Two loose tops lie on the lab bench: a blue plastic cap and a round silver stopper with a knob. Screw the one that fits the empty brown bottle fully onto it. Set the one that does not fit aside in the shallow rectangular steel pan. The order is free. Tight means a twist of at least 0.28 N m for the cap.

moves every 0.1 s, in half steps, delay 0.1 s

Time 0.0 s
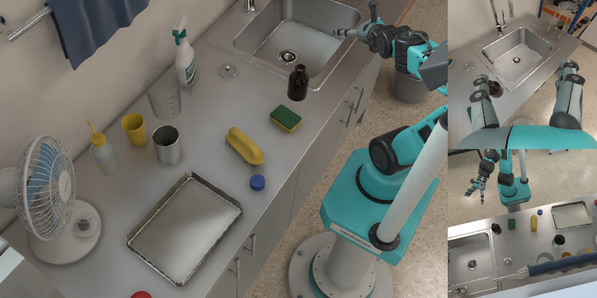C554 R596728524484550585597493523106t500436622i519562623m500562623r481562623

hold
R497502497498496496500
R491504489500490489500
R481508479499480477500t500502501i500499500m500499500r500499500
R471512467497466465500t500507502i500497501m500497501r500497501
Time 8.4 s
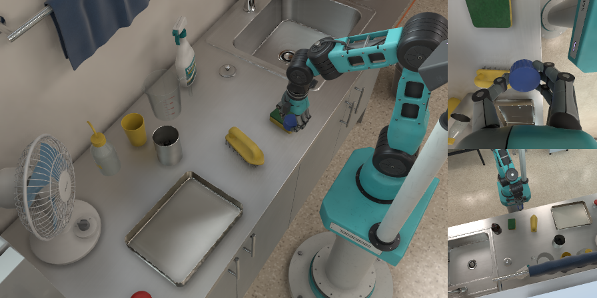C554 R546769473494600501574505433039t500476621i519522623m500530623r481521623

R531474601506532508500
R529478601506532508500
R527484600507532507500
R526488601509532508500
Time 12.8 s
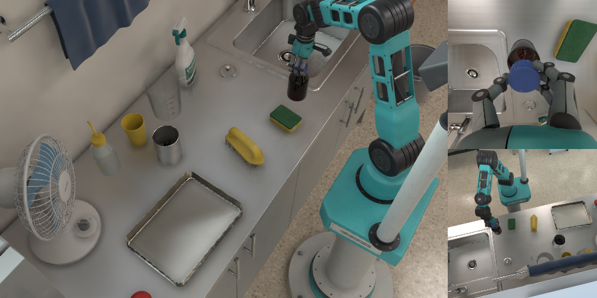C554 R560775532500600500442499419039t500475621i519522622m500530623r481521622

R503516497500598500500
R500516497500598500500
R500516497500598500500
R500516497499598499500
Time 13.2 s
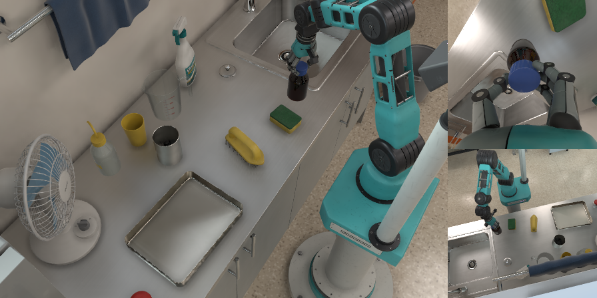C554 R560776532499600500402499478039t500475621i519522622m500530623r481521622

R500516497499598499500
R500516497499598499500
R498516496500598500500
R497516497500598500500
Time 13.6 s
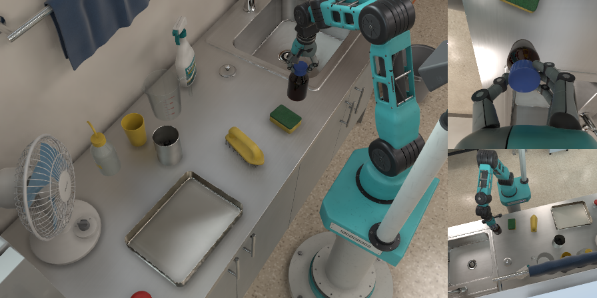C554 R560776532500600500412499548039t500475621i519522622m500530623r481521622

R497516497499598499500
R499516499497598500500
R499516499499598501500
R497516500500596500500
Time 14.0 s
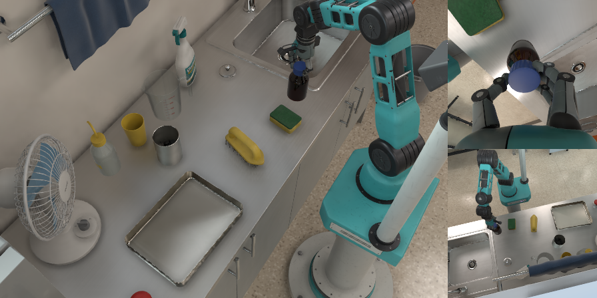C554 R560776531499600500466499594040t500475621i519522622m500530623r481521622

R497516500499596499500
R497516500497598500500
R497516500499598501500
R497516500499598501500
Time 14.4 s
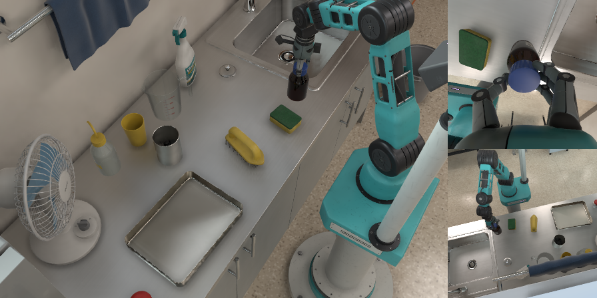C554 R559776531500600501528499596040t500475621i519522622m500530623r481521622

R499516501497598500500
R499516501497598500500
R499516501499598501500
R499516501499598501500
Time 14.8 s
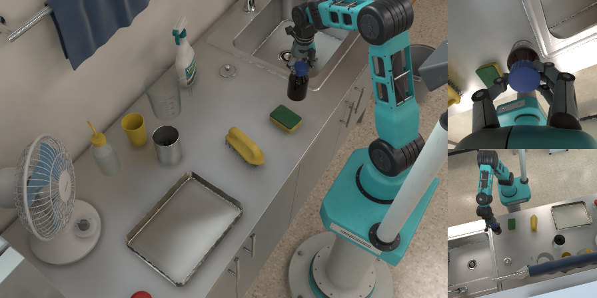C554 R559776531500600500585500553040t500475621i519522622m500530623r481521622

R500516503499598501500
R500516503499598501500
R500516503499598501500
R500516503499594501500
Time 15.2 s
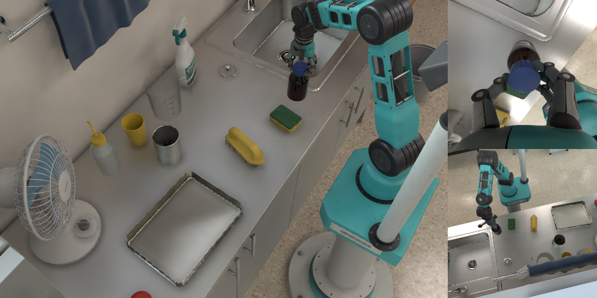C554 R559776532500600501597500475040t500475621i519522622m500530623r481521622

R501516501499574501500
R501516501499550501500
R501516501500528500500
hold
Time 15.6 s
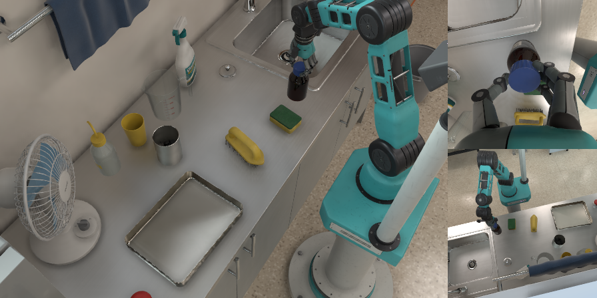C554 R559776532500600500575500433040t500475621i519522622m500530623r481521622

hold
R500506500
R500500500t500526490i500488497m500483497r500488497
R500500500t500509497i500496499m500494499r500496499
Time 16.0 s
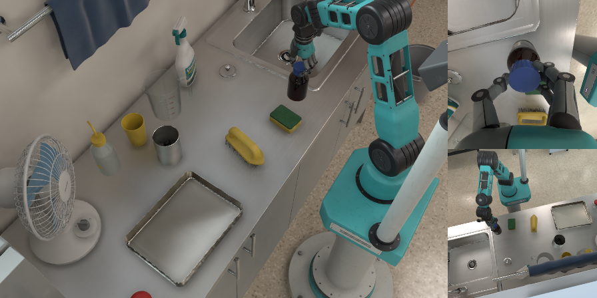C554 R559776532501600500573499432040t500475621i519522622m500530623r481521622

R501500501t500499500i500500499m500499500r500500499
Ri500501500m500501500r500501500
R500500500
Rt500500499i500501500m500501500r500501500
Rt500498500i500503500m500503500r500503500
Rt500493500i500509500m500507500r500510500
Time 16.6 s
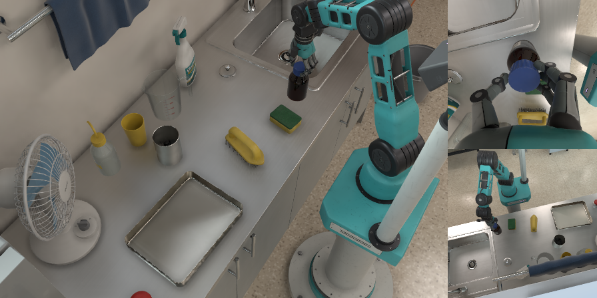C554 R559776532501600500573500432045t500472621i519524622m500532623r481523622

Rt500491500i500513500m500508500r500513500
Rt500493501i500509501m500504500r500510501
Ri500504501m500501500r500504501
Rm500498500
